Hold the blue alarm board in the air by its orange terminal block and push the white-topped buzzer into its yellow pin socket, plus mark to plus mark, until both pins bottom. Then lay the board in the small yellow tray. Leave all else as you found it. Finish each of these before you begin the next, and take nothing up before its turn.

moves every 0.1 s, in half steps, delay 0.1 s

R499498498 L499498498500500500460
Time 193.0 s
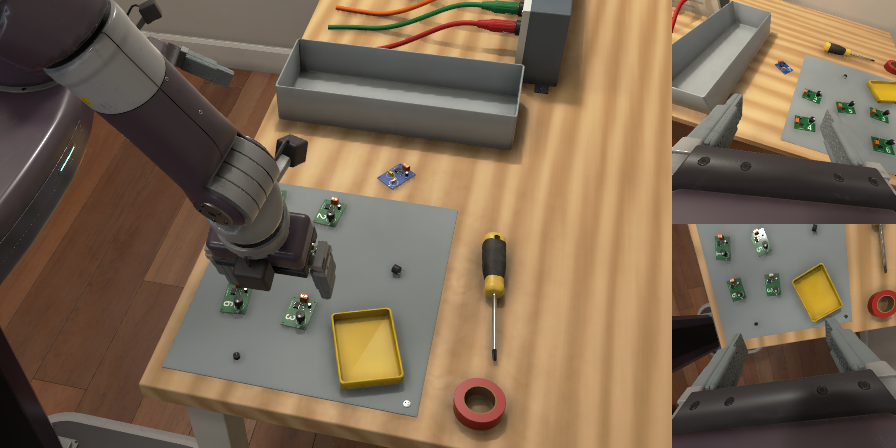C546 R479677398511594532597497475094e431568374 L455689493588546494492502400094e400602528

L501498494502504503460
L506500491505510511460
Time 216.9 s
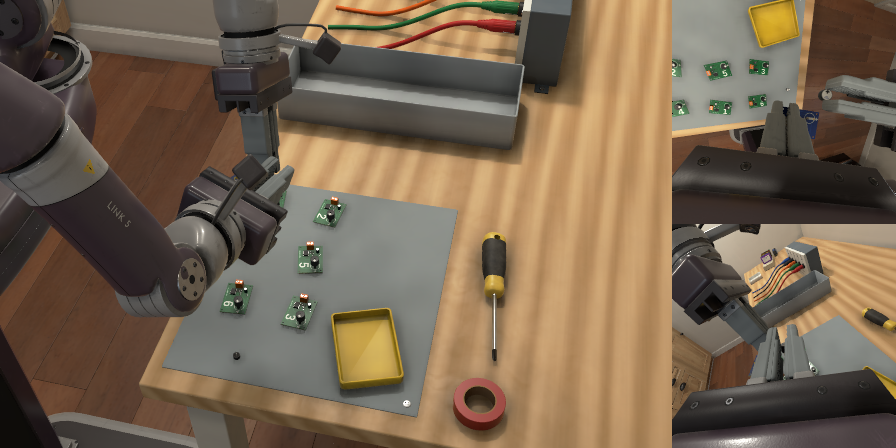C546 R479658422540526588585525454010e421584369 L474667430505590457465462415006e441553457

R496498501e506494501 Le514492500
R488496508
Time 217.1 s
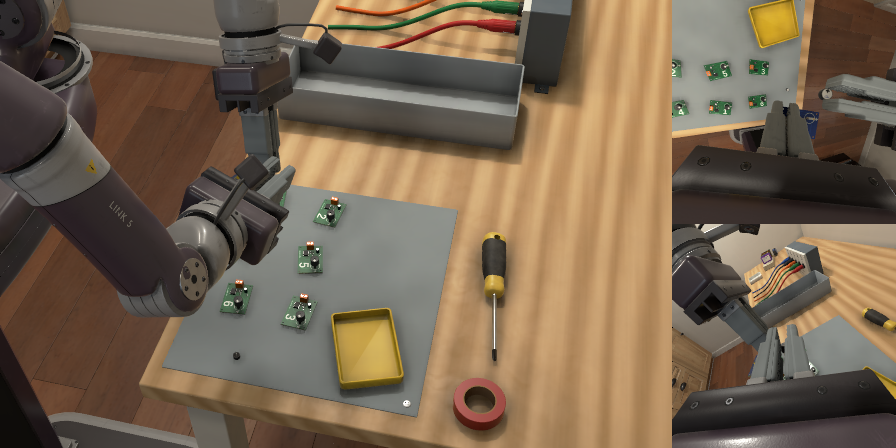C546 R479658422540526588585526454010e421584369 L474667431505590457465462415006e441553457

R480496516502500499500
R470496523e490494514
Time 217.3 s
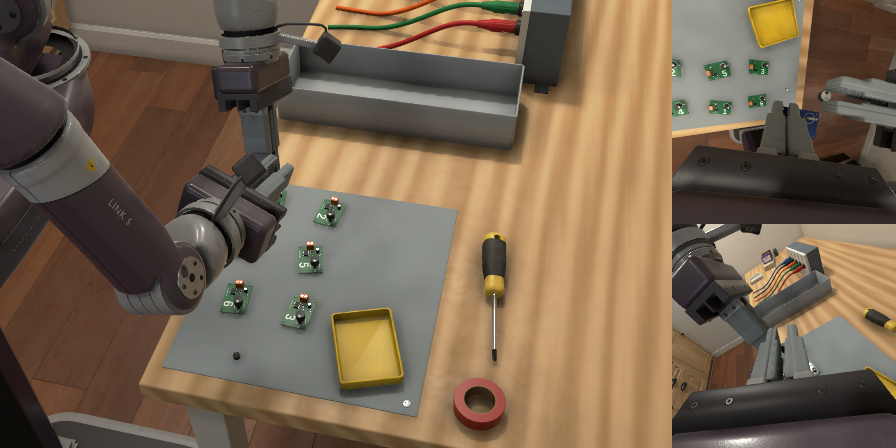C546 R478658423540526588585526454010e421583369 L474667430505590457465462415006e443552457

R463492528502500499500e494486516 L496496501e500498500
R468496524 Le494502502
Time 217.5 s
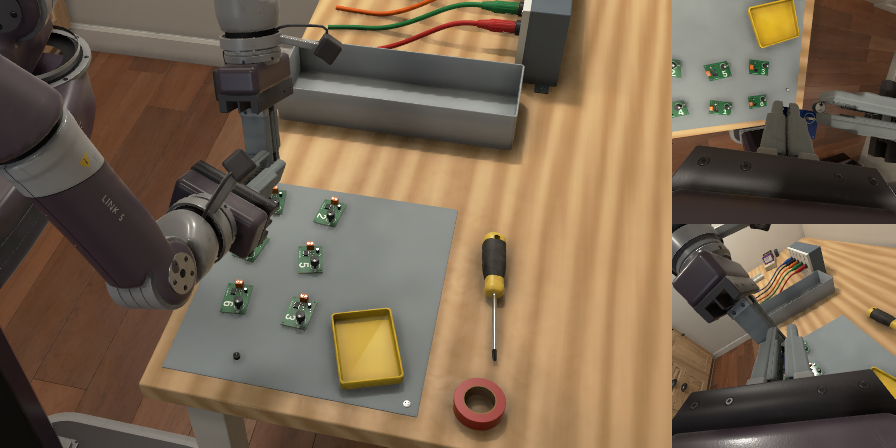C546 R475657425540525588585526454010e420582371 L474667430505590457465462415006e443552457

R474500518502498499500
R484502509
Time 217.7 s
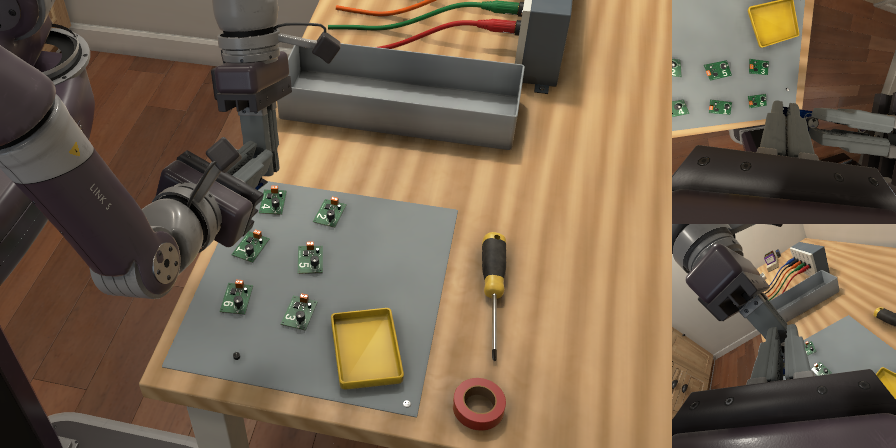C546 R472657428540525588585525454010e419581372 L474667431505590457465462415006e443552457

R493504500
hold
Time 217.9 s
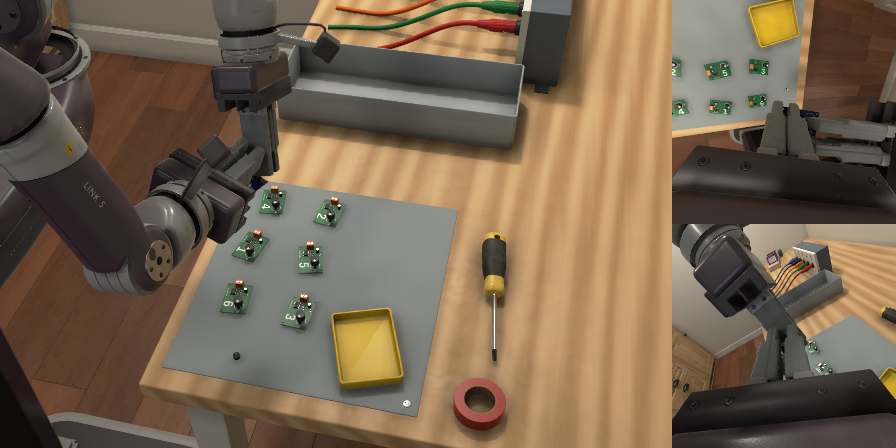C546 R470657429540524588585525454010e419581373 L474667431505590457464462415006e442552457

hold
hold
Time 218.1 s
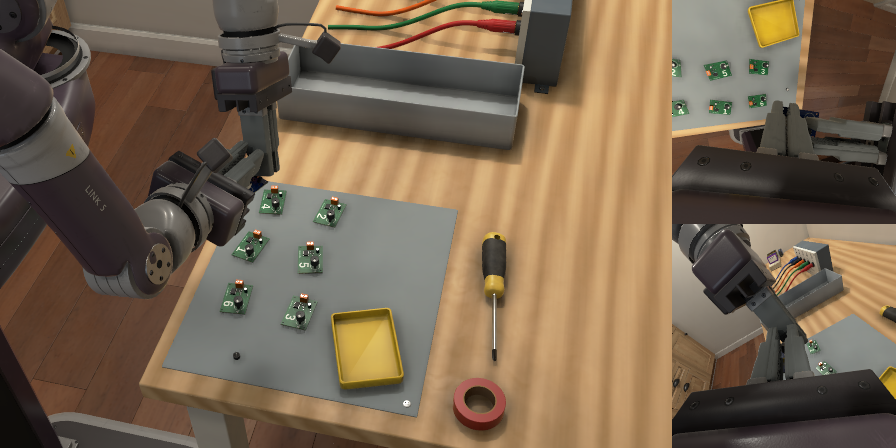C546 R470658429540524589585525455010e419582373 L474667431505590457464462415006e442552457

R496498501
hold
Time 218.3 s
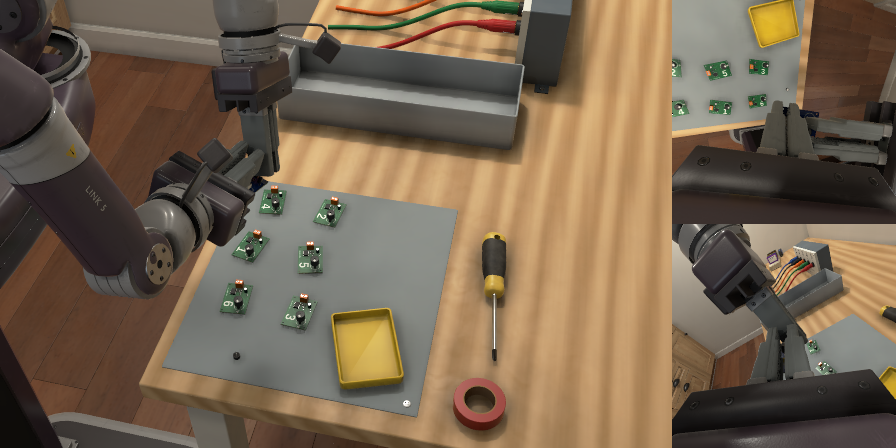C546 R470658429540524589585525455010e419582373 L474667431505590457465462415006e442552457

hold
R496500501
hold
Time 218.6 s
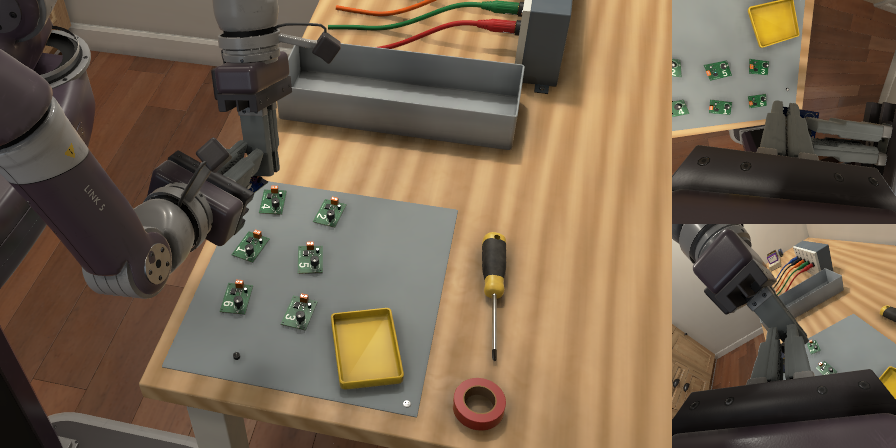C546 R470658429540524589585525455010e419582373 L474667431505590457465462415006e442552457

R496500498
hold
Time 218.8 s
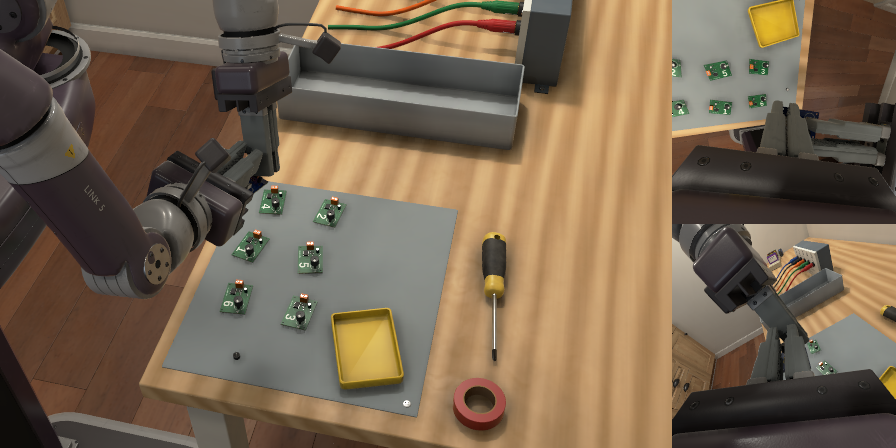C546 R470658429540524589585525455010e419582373 L474667431505590457465462415006e442552457

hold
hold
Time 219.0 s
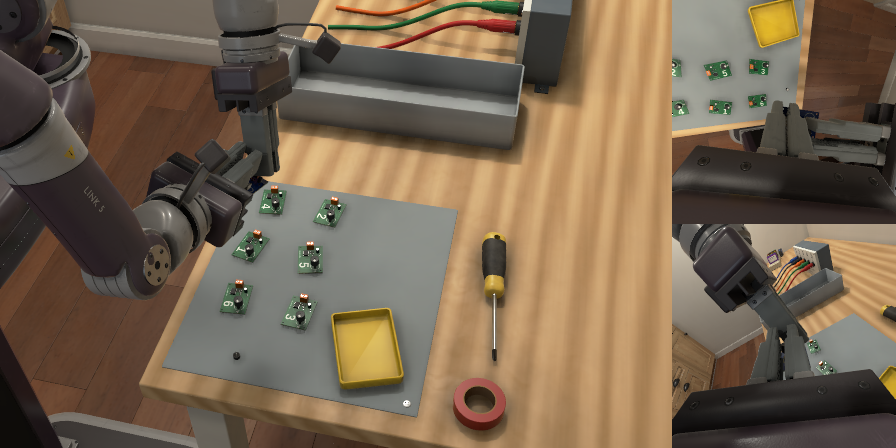C546 R470658429540524589585525455010e419582373 L474667431505590457465462415006e442552457

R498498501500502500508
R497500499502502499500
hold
